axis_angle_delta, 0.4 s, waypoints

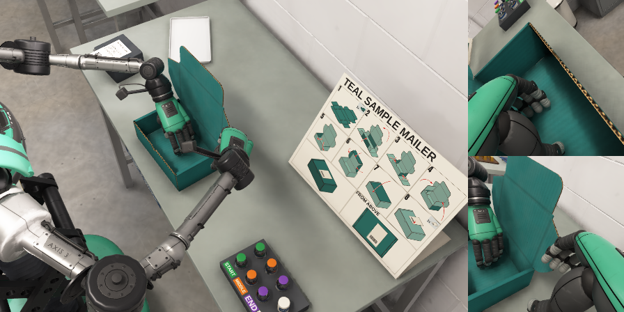R 504 -187 996, -10 41 -90, 73 65 21, 52, tips 15 13 125, 21 81 125, 4 80 125, -13 80 121, -27 85 109. L 465 25 837, 1 0 -100, 0 100 0, 51, tips 15 -14 124, 21 -80 125, 4 -80 125, -12 -81 122, -27 -83 109. Base. Camera 166 -848 1947, 30 53 -79, 86 -51 -1

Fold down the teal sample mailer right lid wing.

right position: 3.7 -2.4 0.8; rotation: 0.63 0.51 -0.59 17.1; gripper: 5.2; thumb: 0.0 0.0 0.0; index: 0.0 0.0 0.0; middle: 0.0 0.0 0.0; ring: 0.0 0.0 0.0; little: 0.0 -0.2 0.0
left position: 0.0 0.5 -1.5; rotation: 0.85 0.49 0.18 0.7; gripper: 5.7; thumb: -0.2 0.5 0.1; index: 0.1 0.0 0.0; middle: 0.1 -0.1 0.1; ring: 0.0 0.0 0.0
